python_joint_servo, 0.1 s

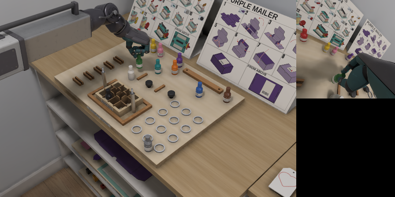R joints -25 83 221 -24 -53 42, 789 299 106, 0 -1 -100, 99 -12 0, 0, tips 22 35 122, 21 60 122, 5 29 74, -9 31 82, -18 33 72. Torso joints 696. Base. Camera 372 -724 868, 30 68 -67, 91 -42 -3
arm.servo_j([-0.443, 1.443, 0.221, -0.421, -0.926, 0.726])
arm.gripper.move(0.000)
arm.move_thumb(0.022, 0.035, 0.122)
arm.move_index(0.021, 0.060, 0.122)
arm.move_middle(0.005, 0.029, 0.074)
arm.move_ring(-0.009, 0.031, 0.082)
arm.move_little(-0.018, 0.033, 0.072)
torso.move(0.696)
base.move(0.000, 0.000, 0.000)

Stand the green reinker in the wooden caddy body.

arm.servo_j([-0.358, 1.449, 0.180, -0.279, -0.854, 0.454])
arm.move_thumb(0.022, 0.042, 0.120)
arm.move_index(0.021, 0.053, 0.120)
arm.move_middle(0.005, 0.029, 0.075)
arm.move_ring(-0.009, 0.031, 0.081)
